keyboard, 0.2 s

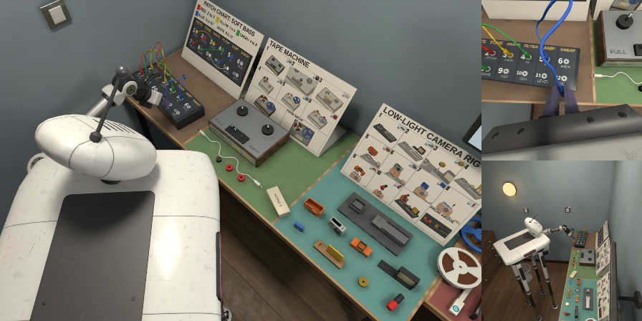R -309 984 978, 39 82 43, 83 -11 -55, 11. Base. Camera 1129, -1 82 58, 100 1 0

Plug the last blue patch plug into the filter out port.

> a28 f1 w31 i10 e5 l5 x10
